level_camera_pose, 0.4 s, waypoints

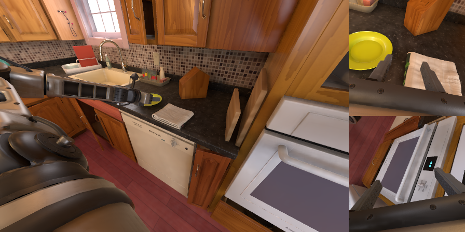R 590 91 -178, -27 71 65, -18 -70 68, 110. L -116 297 575, 48 46 75, 84 0 -54, 60. Head 39 36. Camera 1321, 0 59 81, 100 0 0
R647523206473571565482430568110 L471574394548546575584500446060 E500500

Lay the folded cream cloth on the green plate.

L486585395
